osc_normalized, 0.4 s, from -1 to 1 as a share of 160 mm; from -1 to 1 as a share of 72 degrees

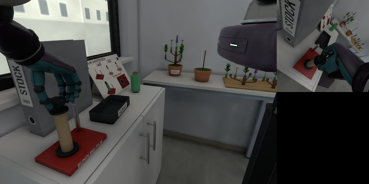R 575 150 179, 0 0 -100, -5 -100 0, 34, tips 16 22 124, 21 72 125, 4 71 124, -13 70 121, -28 72 109. Base. Camera 293 466 344, 18 -91 -36, -98 -19 -1

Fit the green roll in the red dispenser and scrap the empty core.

[0.007, 0.000, 0.004, -0.003, -0.002, 0.612, 0.60, 0.000, 0.000, 0.000, 0.000, -0.012, -0.001, 0.000, 0.000, 0.000, 0.000, -0.017, 0.000, 0.000, -0.017, 0.000, 0.000, 0.000, 0.000]
